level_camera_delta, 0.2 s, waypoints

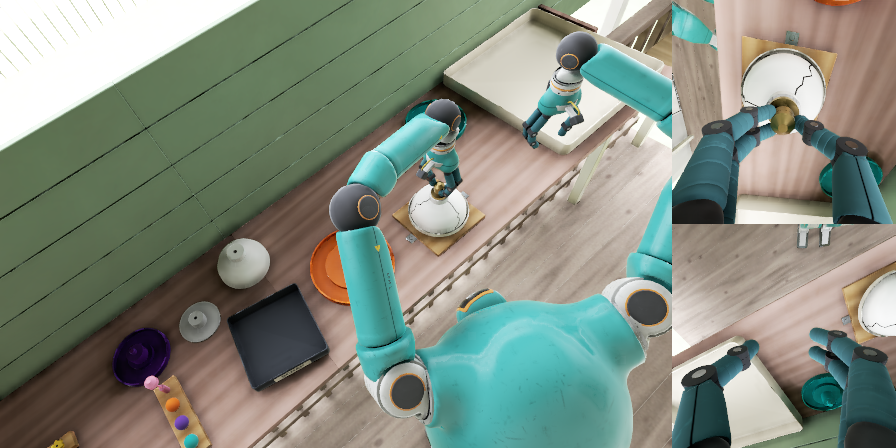R 376 852 757, 0 100 0, -97 0 -25, 56, tips 0 -37 146, 12 36 147, -12 36 147. L 114 919 690, 0 100 0, -70 0 71, 17, tips 0 18 145, 12 -17 146, -12 -15 146. Base. Camera 2051, -13 83 54, 99 16 0

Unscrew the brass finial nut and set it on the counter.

R500500500500500500501t500500500i500500500m500500500 L500498499500447500486t500485494i500511496m500510497 B500500500
